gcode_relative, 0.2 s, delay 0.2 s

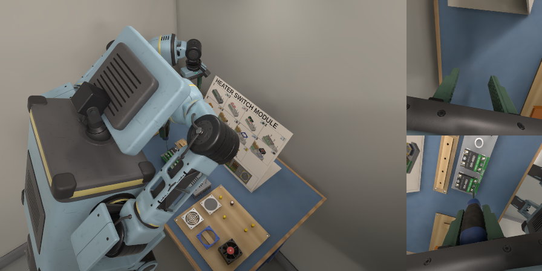R 329 68 210, -3 4 -100, -77 -64 0, 29. L 600 317 126, 1 0 -100, -100 0 -1, 51. Base. Camera 79 -554 973, 36 53 -76, 85 -53 4

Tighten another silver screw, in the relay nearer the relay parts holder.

T1 G91 G1 X-1.6 Y-0.7 Z0.3 A0.0 B0.0 C25.7 S0.0
